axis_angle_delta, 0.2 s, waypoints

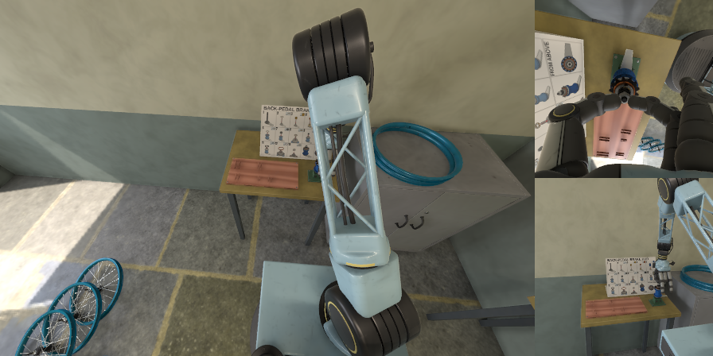R 714 -11 145, 1 1 -100, -99 -10 -1, 10, tips 0 -16 158, 30 99 175, 0 17 159, -30 95 176. Camera 14 210 867, 61 5 -79, 8 -100 0

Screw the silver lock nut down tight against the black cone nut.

position: -0.1 -0.1 -0.3; rotation: 0.00 0.04 -1.00 12.0; gripper: 0.7; thumb: 0.0 0.0 -0.1; index: 0.0 0.0 0.0; middle: 0.0 -0.1 0.0; ring: 0.0 0.0 0.0
